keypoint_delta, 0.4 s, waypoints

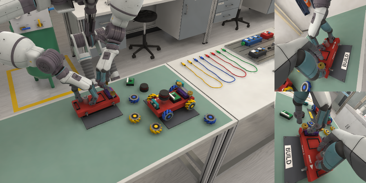R -258 704 782, 0 100 1, 98 0 -18, 36, tips 21 31 153, 34 87 155, 9 87 154. L -169 671 880, -2 100 -4, 26 5 96, 35, tips 22 -30 153, 34 -86 155, 9 -85 154. Base. Camera 780, -1 64 77, 100 1 0

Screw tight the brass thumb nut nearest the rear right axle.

R500512501494500501503501497t501499500i500507500m500500501 L495502499476500492542500505t500500500i500500499
